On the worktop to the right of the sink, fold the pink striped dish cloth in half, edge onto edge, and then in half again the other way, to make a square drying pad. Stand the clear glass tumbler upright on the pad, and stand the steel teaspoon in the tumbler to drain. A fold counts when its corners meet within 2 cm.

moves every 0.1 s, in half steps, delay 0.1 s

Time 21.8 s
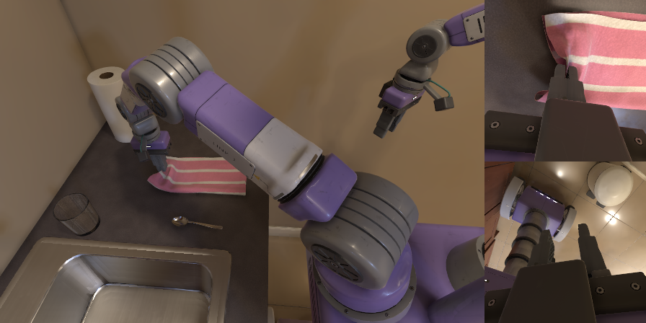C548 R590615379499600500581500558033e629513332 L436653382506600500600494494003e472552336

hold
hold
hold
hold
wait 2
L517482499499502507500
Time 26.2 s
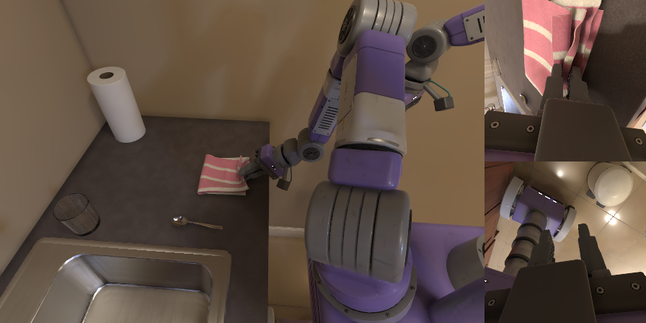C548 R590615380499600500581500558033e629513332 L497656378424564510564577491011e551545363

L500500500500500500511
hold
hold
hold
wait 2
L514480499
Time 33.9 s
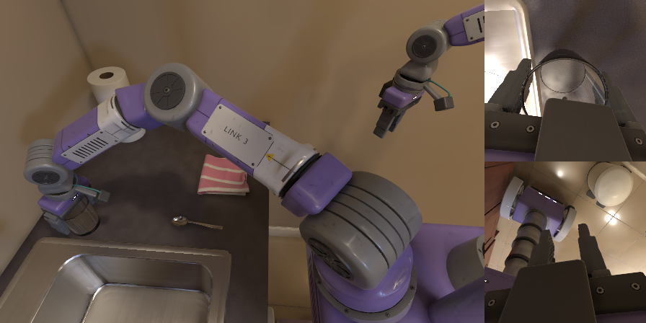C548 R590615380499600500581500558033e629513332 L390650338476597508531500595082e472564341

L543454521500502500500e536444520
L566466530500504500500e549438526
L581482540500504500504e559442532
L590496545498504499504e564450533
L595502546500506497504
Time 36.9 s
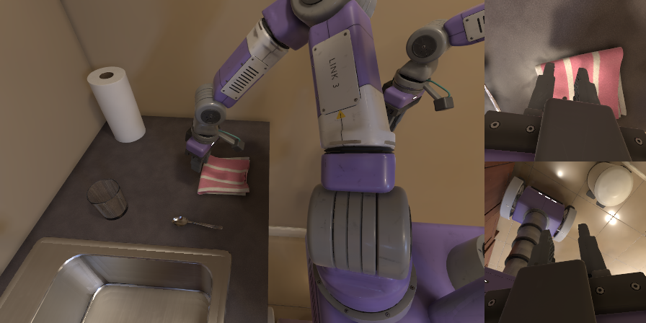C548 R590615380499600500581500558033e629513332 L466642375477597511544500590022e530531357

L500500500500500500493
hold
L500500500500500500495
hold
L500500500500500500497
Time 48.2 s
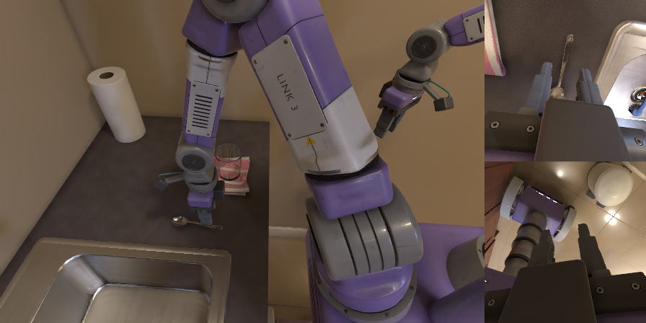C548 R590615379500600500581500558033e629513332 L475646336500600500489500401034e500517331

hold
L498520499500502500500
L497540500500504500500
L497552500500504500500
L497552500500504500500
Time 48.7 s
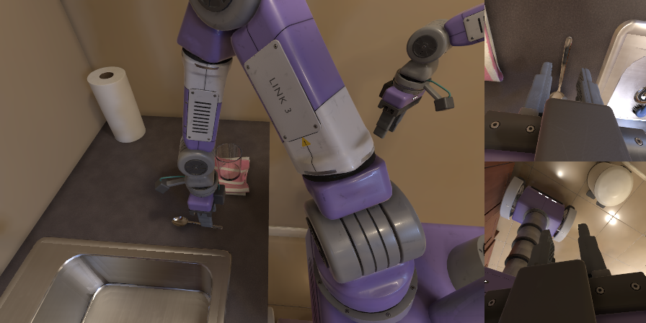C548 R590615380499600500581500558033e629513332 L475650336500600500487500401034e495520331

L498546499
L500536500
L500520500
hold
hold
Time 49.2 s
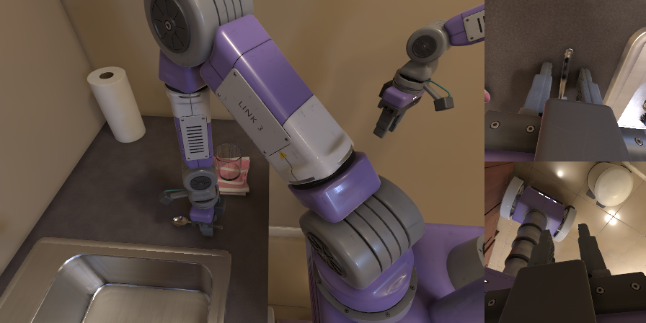C548 R590615380499600500581500558033e629513332 L475661336500600500485500401034e485528331

L499500502500500500466
hold
hold
hold
hold
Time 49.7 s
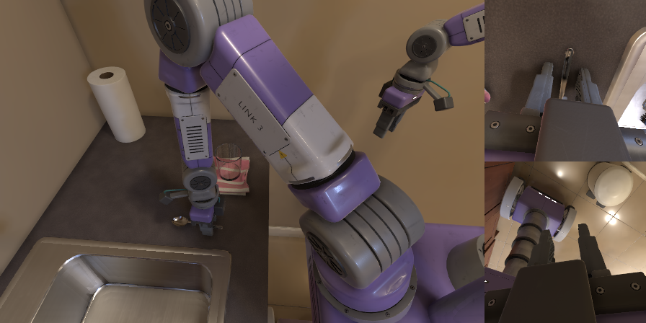C548 R590615380499600500581500558033e629513332 L475661336500600500485500401024e485528331

hold
hold
hold
L500476500
L502452501
L506438508501498498500
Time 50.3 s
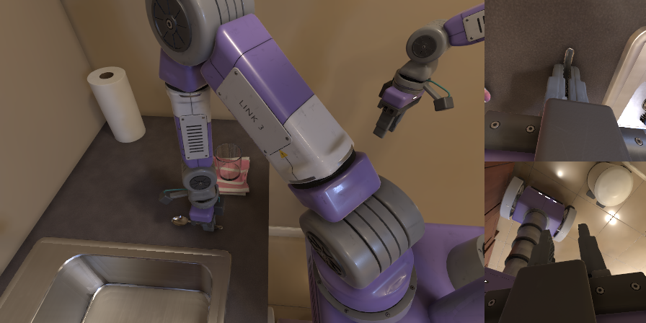C548 R589615380500600500581500558033e629513332 L475659336500600500485500401007e487527332

L511432518502496494500
L523428538507490480500e554458486
L533428557513484466500e530466473
L541428566514480459500e515476473
L543428573515478458500
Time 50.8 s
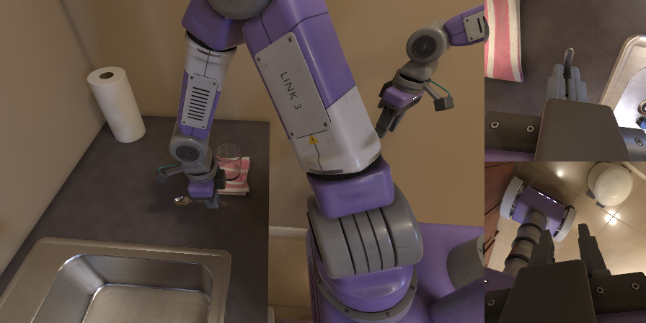C548 R590615380500600500581500558033e629513332 L480641344513599506493507400007e501515329

L543432576512478455500
L542434577512480452500
L539438575512480452500
L534442574510480451500
L530448570507482451500
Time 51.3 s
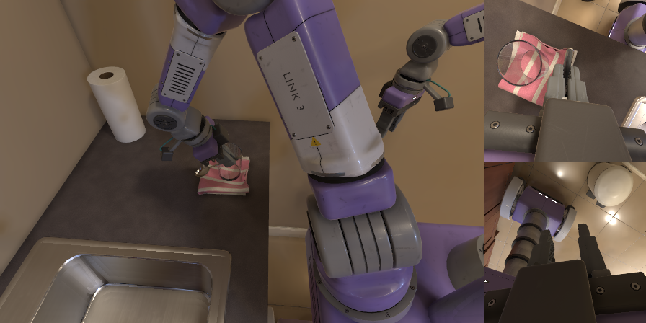C548 R590615380499600500581500558033e629513332 L491622364549584523518516403007e501514327

L526454569506482450500
L520462567504484449500
L514468561504486449500
L507476553503488453500
L505482544503490463500
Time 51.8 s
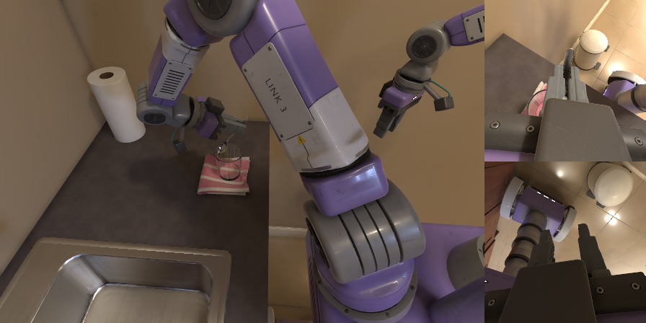C548 R590615380499600500581500558033e629513332 L497611382577553536539507408007e495524337

L502490525502494479500
L501496508
hold
hold
L500522500
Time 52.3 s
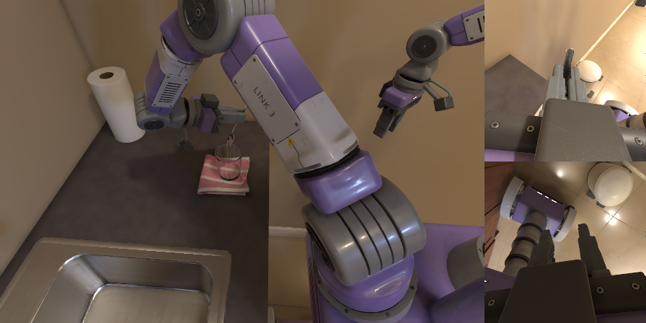C548 R590615380499600500581500558033e629513332 L497608388583537540543500410007e492530341

L498546499
L493560496
L488566495
L487568494
L485566493
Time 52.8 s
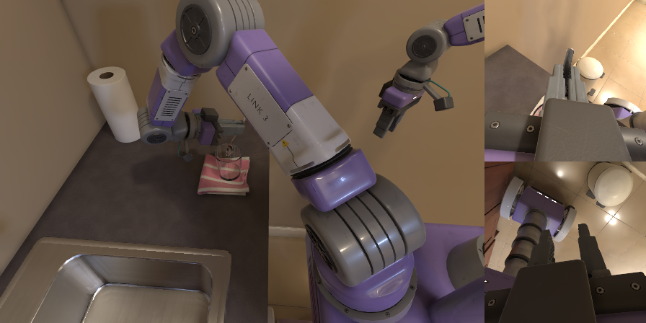C548 R590615380499600500581500558033e629513332 L496620388584537540543500410007e489538345

L485558493
L490546494498500499521
L495524496
L500508500
hold
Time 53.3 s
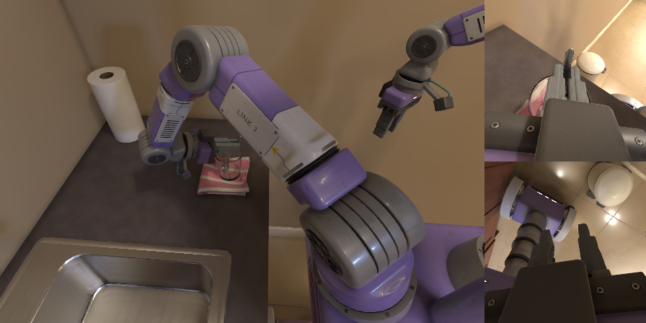C548 R590615380499600500581500558033e629513332 L493633386584537540543500410007e484550349

L500500500
hold
hold
hold
hold
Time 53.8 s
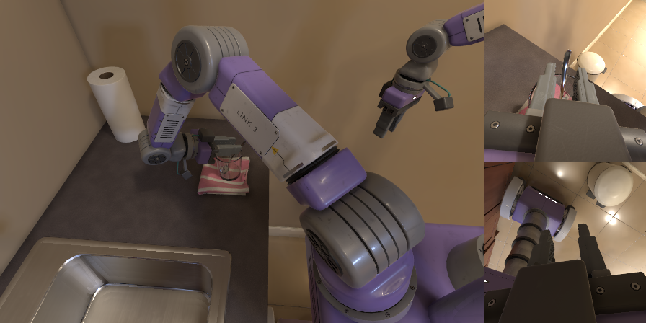C548 R590615380499600500581500558033e629513332 L493633386584537540543500410028e484550349

hold
hold
L485488493
L469476484
L458466475
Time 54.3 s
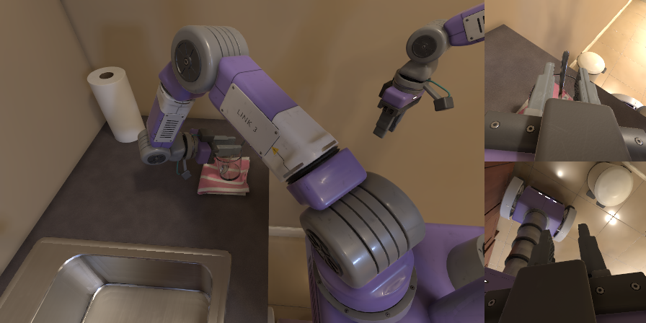C548 R590615380499600500581500558033e629513332 L492632386584537540543500410028e484550348

L461460469500500500512
L474450457
L490442444500500500526
L503438437
L510440435500500500516
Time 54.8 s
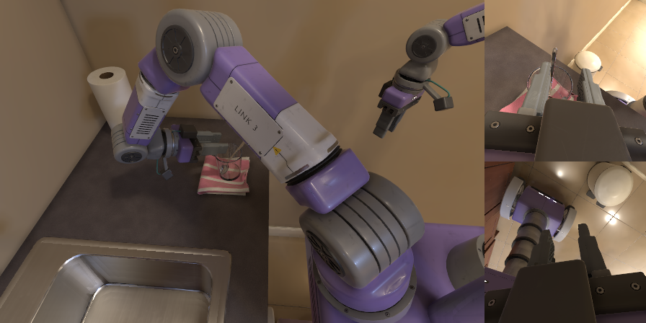C548 R590615380500600500581500558033e629513332 L484620375584537540544500410043e482541341

L510452448
L509468465500502500500
L504484483
hold
hold
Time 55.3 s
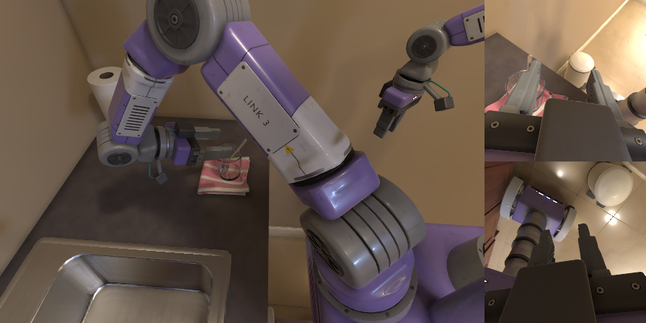C548 R590615380499600500581500558033e629513332 L486609364583538540543500410059e485530333

hold
hold
L500500500
hold
hold
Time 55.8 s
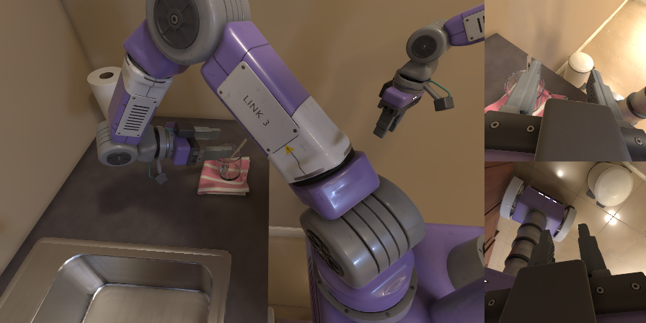C548 R590615380499600500581500558033e629513332 L486609364584538540543500410059e485530333

hold
hold
hold
hold
hold
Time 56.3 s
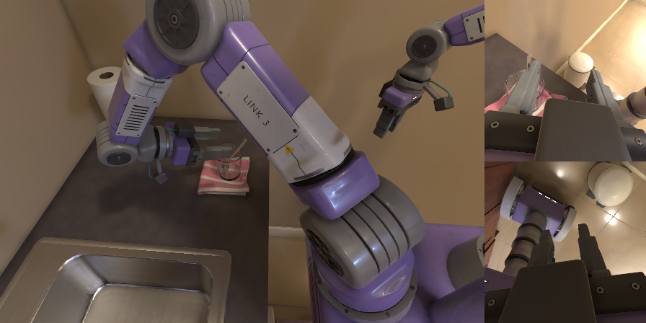C548 R590615380499600500581500558033e629513332 L486609364584538540543500410059e485530333

done
